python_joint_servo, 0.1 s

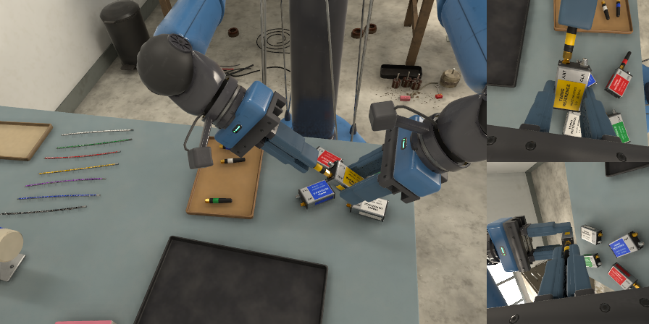R joints -4 15 85 50 -85 -167, 558 -10 156, 14 78 -61, -4 -61 -79, 7. L joints -2 25 68 38 -98 85, 562 63 107, -11 -60 -79, -98 18 0, 34. Torso joints 751. Camera 875 -1 542, -61 -19 -77, -15 98 -12
right.servo_j([-0.071, 0.258, 1.488, 0.881, -1.482, -2.915])
right.gripper.move(0.007)
left.servo_j([-0.036, 0.443, 1.182, 0.659, -1.706, 1.489])
left.gripper.move(0.034)
torso.move(0.751)

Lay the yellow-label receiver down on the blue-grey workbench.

right.servo_j([-0.075, 0.260, 1.486, 0.874, -1.479, -2.764])
right.gripper.move(0.022)
left.servo_j([-0.032, 0.442, 1.180, 0.663, -1.708, 1.484])
left.gripper.move(0.000)
